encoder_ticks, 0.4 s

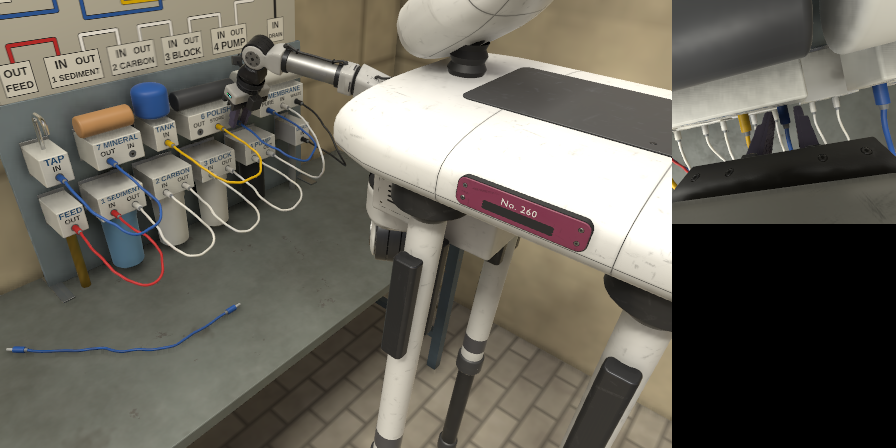R joints 58 108 -83 81 95 -75 27, 884 -149 336, 45 0 -89, -2 -100 0, 28. Torso joints 615. Base. Camera -153 637 855, 54 -63 -55, -74 -67 3
2708,3273,1103,2973,3126,1191,2360,28,615,0,0,2048

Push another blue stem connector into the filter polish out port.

2727,3284,1121,2999,3135,1178,2371,28,615,0,0,2048
